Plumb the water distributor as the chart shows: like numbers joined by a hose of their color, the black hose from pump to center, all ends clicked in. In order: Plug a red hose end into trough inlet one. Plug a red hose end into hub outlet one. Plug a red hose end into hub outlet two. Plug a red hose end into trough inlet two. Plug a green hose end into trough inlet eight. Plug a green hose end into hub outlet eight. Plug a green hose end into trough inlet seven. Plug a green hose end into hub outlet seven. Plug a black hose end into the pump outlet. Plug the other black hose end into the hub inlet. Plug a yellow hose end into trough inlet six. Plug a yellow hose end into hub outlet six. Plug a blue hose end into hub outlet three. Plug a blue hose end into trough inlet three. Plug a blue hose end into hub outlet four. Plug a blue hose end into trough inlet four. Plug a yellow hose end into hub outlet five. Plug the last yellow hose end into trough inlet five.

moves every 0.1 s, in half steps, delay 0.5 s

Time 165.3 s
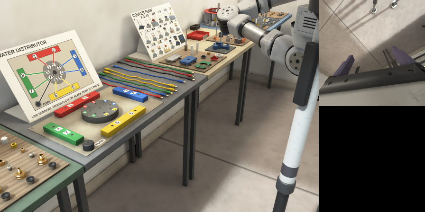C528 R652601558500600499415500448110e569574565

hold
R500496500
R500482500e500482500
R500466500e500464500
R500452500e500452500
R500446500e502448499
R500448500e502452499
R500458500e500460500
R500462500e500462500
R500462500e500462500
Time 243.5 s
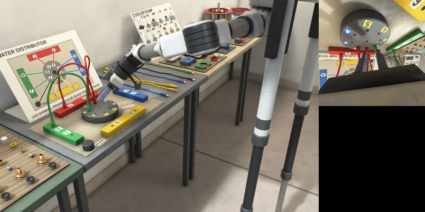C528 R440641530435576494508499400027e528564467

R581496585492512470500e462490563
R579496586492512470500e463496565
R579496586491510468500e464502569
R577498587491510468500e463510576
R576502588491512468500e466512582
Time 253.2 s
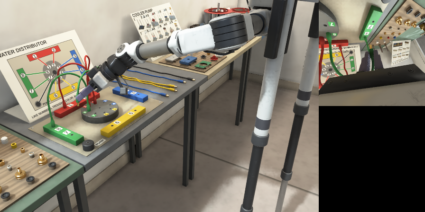C528 R426626492424565492503491400012e544557454

hold
hold
R500500500
R500500500
hold
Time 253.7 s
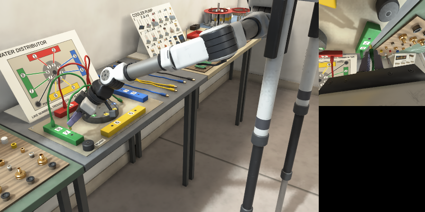C528 R419644483430571500502502400012e539565457

hold
hold
hold
R502508499500502500500
R503514501
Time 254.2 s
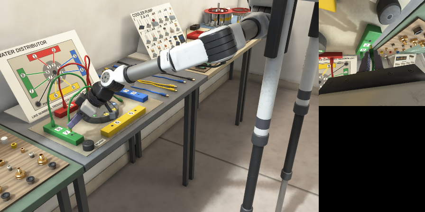C528 R419644483430571500502502400012e538566457

R503518501
R502516499
R502512499
R500506500
R496502500
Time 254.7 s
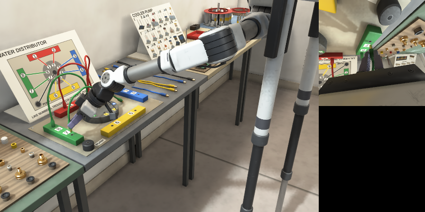C528 R419645483430571500502501400012e538567457

R496504500
R498508501
R499514503
hold
hold
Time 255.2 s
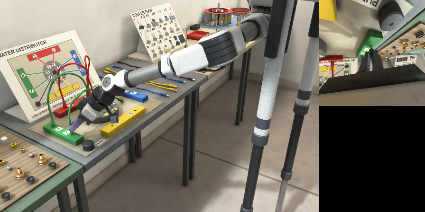C528 R420648483429571500502501400012e538569457

hold
R500508500
R500514500
R498520501
R498522501
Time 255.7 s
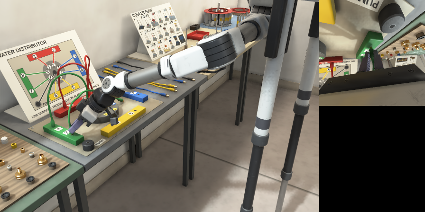C528 R419650483429571500502501400012e538571457

R500524500
hold
R500512500
R500508500
R500504500
R500500500
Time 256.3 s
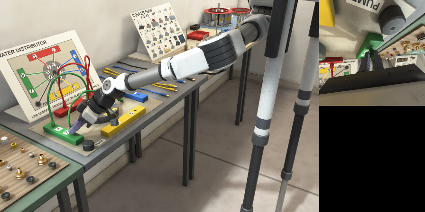C528 R419651483429570500501502400012e538572457

R500500500499500498500
hold
hold
hold
hold
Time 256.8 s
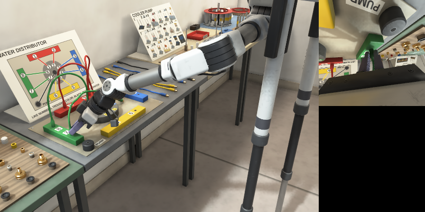C528 R419651483429570500501502400012e538573457

R500500500500500500514
hold
hold
hold
hold
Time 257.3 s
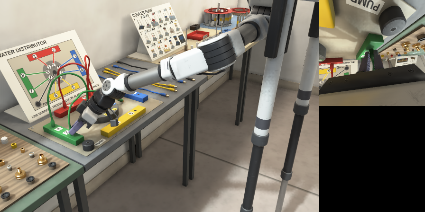C528 R419651483429571500501501400012e538572457

hold
hold
R531470505501498497500e522468483
R564444514501496495500
R574444533503488489500e533444477
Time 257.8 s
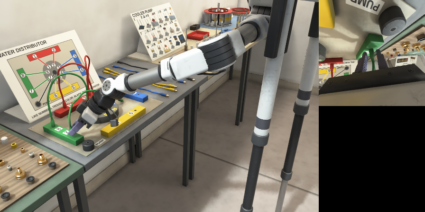C528 R419651483429571500501501400026e538572457

R569464555505480481500e508456498
R560480569507474475500e485462513
R559490575507474473500e476474518
R556484574507474473500e470470524
R558488573508474474500e466476529
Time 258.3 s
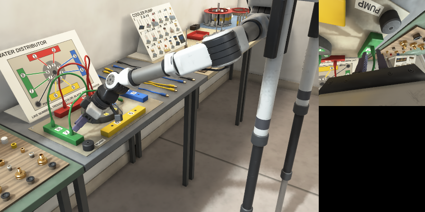C528 R425646485431572499503502400026e542567454

R556490574508472474500e468482528
R552488574508472474500e463484533
R547492574508474474500e459492537
R542496573510474473500e461500536
R531500570511474475500e463508535
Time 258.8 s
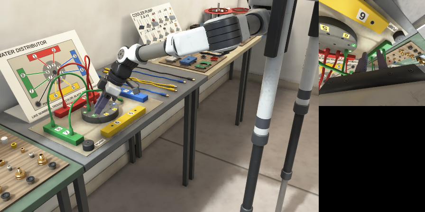C528 R442639501448585491524505403026e540558456

R523504568513472479500e464516534
R514508565514472480500e464520537
R509510564516472479500
R501514562516472479500
R494516561517472481500
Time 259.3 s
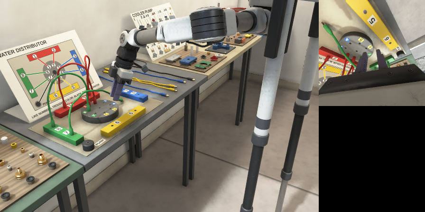C528 R455637521471595488547504412026e531555465

R490518559518474483500
R487518558516474484500
R487520558516472484500e474530540
R489518557517474486500e479528535
R492510534511484491500
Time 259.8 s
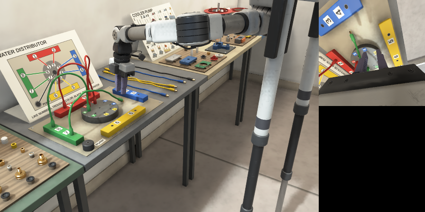C528 R458639538492600497568503427026e521560474

R498504513
hold
R500500500
hold
hold
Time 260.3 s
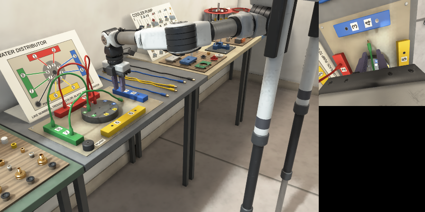C528 R455643553507599512584501446026e514569484

R500522500
R500544500
R499550498500498500500
R499540498
R500532500
R501526502e499508505
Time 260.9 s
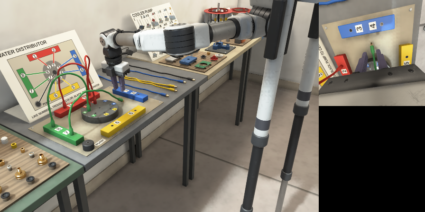C528 R455644555508599514586501448026e514570485

R500516500
hold
hold
R500498500500500500474
hold
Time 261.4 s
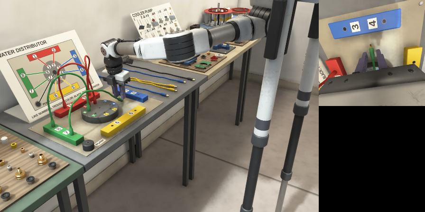C528 R455654555508599514586501449026e514577486

hold
hold
hold
hold
hold
hold
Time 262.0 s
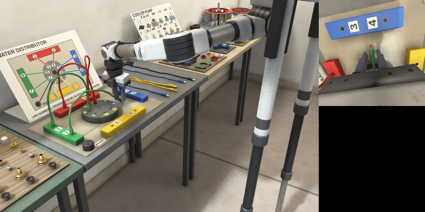C528 R455656555507599514586501449026e514577487

R498464497492508509500
R495432491483516519500
R490434478477520525500e501434490
R484462463477518525500e504448491
R480480454477518525500e510454485
R478486450479518524500
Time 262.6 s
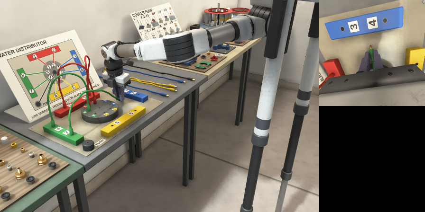C528 R455656555507599513586501449012e514577487

R479488447476520523500
R477488448477520525500
R479490447477518525500
R477488448477518525500e513472486
R477488448477518525500e514472485
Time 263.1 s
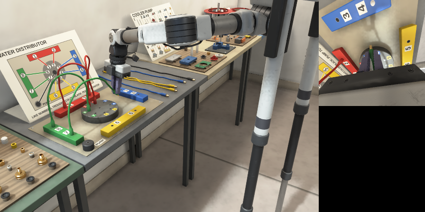C528 R451644546486599494575507434012e515563484

R476490449477518525500e514476485
R472494451479518524500e513484486
R469498453479518524500e508490491
R459512461479518524500
R455522470481516520500
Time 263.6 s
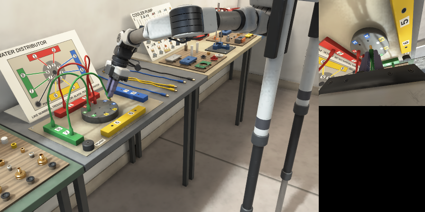C528 R445641533462590479561507421012e518556479

R469520486488510511500
R488508495
hold
hold
hold
